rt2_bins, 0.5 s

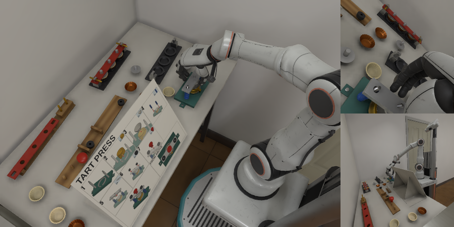R 469 -203 93, -3 -16 -99, 100 7 -4, 50, tips 21 31 177, 34 102 178, 9 102 178, -14 58 89, -31 56 80. Base. Camera 152 467 973, 29 -45 -84, -83 -56 2

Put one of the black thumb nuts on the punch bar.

0 128 128 156 128 128 128 162 128 128 128 128 128 128 128 128 128 128 128 131 128 128 129 128 128 128
